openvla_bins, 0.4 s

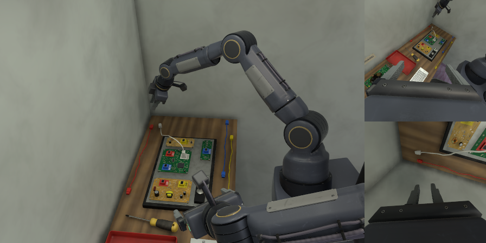R -127 -76 1437, -37 57 73, 11 81 -58, 29. L 45 189 757, -19 4 98, 91 -37 19, 110. Base. Camera 1778, -5 -79 -61

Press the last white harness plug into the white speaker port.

128 122 148 110 170 166 67 128 128 128 128 128 128 255 128 128 128
